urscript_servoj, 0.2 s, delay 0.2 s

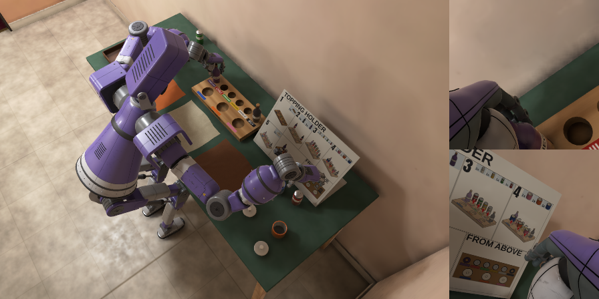R joints 49 73 34 88 60 -97 5, 436 -607 188, 0 0 -100, 92 -39 0, 96, tips 15 -12 123, 21 106 124, 4 106 125, -13 107 122. L joints 129 48 -91 115 58 -77 72, 565 132 86, 0 0 -100, -100 0 0, 33, tips 15 -21 124, 25 -69 125, 6 -69 126, -10 -43 56. Torso joints 276. Base. Camera -140 -892 1367, 31 42 -85, 80 -60 -1
servoj([0.8503, 1.2664, 0.5859, 1.5372, 1.0447, -1.6917, 0.0835]) # right
rq_move(0) # right
set_thumb([0.015, -0.012, 0.123]) # right
set_index([0.021, 0.106, 0.124]) # right
set_middle([0.004, 0.106, 0.125]) # right
set_ring([-0.013, 0.107, 0.122]) # right
servoj([2.2500, 0.8299, -1.5836, 2.0118, 1.0076, -1.3476, 1.2540]) # left
rq_move(167) # left
set_thumb([0.015, -0.021, 0.124]) # left
set_index([0.025, -0.069, 0.125]) # left
set_middle([0.006, -0.069, 0.126]) # left
set_ring([-0.010, -0.043, 0.056]) # left
set_torso([0.276])
set_base([0.000, 0.000, 0.0000])

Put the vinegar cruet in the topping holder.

servoj([0.8498, 1.2658, 0.5872, 1.5376, 1.0443, -1.6925, 0.0831]) # right
rq_move(138) # left
set_thumb([0.015, -0.014, 0.124]) # left
set_index([0.025, -0.077, 0.125]) # left
set_middle([0.006, -0.077, 0.126]) # left
set_ring([-0.010, -0.042, 0.057]) # left
